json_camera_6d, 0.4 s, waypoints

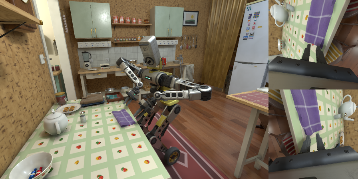R -74 125 1111, -59 78 -21, -64 -61 -46, 20. L 15 188 905, -72 69 10, 65 61 46, 20. Base. Camera 1268, -4 -95 -31
{"right": {"position": [-0.074, 0.125, 1.111], "rotation": [0.489, 0.139, -0.861, -0.645, -0.607, -0.464], "gripper": 0.020}, "left": {"position": [0.015, 0.188, 0.905], "rotation": [-0.260, -0.397, 0.880, 0.646, 0.606, 0.464], "gripper": 0.020}, "base": [0.000, 0.000, 0.000]}

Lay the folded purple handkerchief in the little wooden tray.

{"right": {"position": [-0.082, 0.121, 1.105], "rotation": [0.278, 0.097, -0.956, -0.771, -0.570, -0.282], "gripper": 0.025}, "left": {"position": [0.025, 0.176, 0.884], "rotation": [-0.240, -0.449, 0.861, 0.692, 0.543, 0.476], "gripper": 0.023}, "base": [0.000, 0.000, 0.000]}
